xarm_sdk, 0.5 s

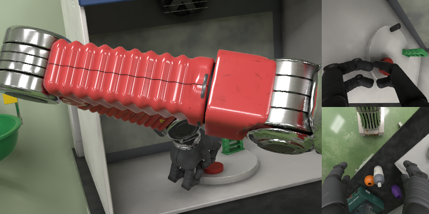R 466 67 276, 0 0 -100, 0 100 0, 126, tips 18 -74 147, 18 74 147, -18 74 147, -18 -74 147. L 374 544 32, 60 17 -78, 78 -31 54, 0, tips 0 2 147, 18 -11 108, -18 -11 109, -18 11 109. Camera -535 88 485, 83 49 -27, 48 -87 -10
right.set_servo_cartesian([466.2, 67.2, 276.5, 180.0, -0.1, 180.0])
right.set_gripper_position(850)
right.move_thumb(18.4, -73.8, 146.7)
right.move_index(18.4, 73.6, 146.7)
right.move_middle(-18.4, 73.6, 146.7)
right.move_ring(-18.4, -73.6, 146.7)
left.set_servo_cartesian([373.9, 544.3, 31.6, 145.3, -18.5, 80.8])
left.set_gripper_position(0)
left.move_thumb(0.1, 2.0, 147.1)
left.move_index(18.4, -11.5, 108.1)
left.move_middle(-18.4, -11.0, 108.5)
left.move_ring(-18.4, 11.0, 108.6)

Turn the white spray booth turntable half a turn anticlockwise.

right.set_servo_cartesian([466.6, 67.8, 276.4, 180.0, 0.0, 180.0])
left.set_servo_cartesian([381.0, 501.1, 27.7, 146.7, -13.2, 74.2])
left.move_thumb(0.2, -2.1, 146.1)
left.move_index(18.4, -11.3, 107.9)
left.move_middle(-18.4, -11.1, 108.5)
left.move_ring(-18.4, 11.1, 108.5)
